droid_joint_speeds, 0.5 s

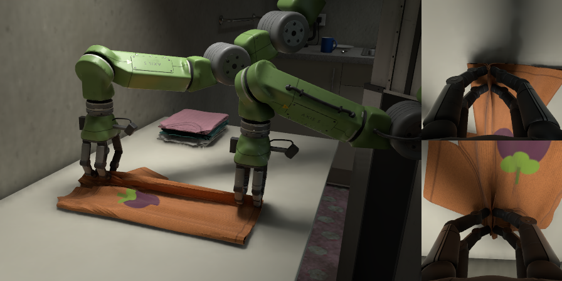R joints 2 34 18 45 139 118 89, 643 -223 36, 2 -2 -100, 66 75 0, 1, tips 19 -10 143, 18 8 143, -18 8 143, -18 -9 143. L joints -32 -20 45 86 126 141 27, 376 10 26, 2 -2 -100, 66 75 0, 1, tips 18 3 147, 18 -14 147, -18 -12 147, -18 5 147. Torso joints 694. Base. Camera 783 673 426, -40 -85 -33, -91 42 2

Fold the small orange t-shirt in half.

[-0.10, 0.03, 0.08, 0.01, -0.12, 0.09, -0.04, 1.00, 0.000, 0.000, 0.000, 0.000, 0.000, 0.000, 0.000, 0.000, 0.000, 0.000, 0.000, 0.000, 0.08, -0.06, 0.03, 0.12, 0.02, -0.01, 0.01, 1.00, 0.000, 0.000, 0.000, 0.000, 0.000, 0.000, 0.000, 0.000, 0.000, 0.000, 0.000, 0.000, 0.000, 0.000, 0.000, 0.000]
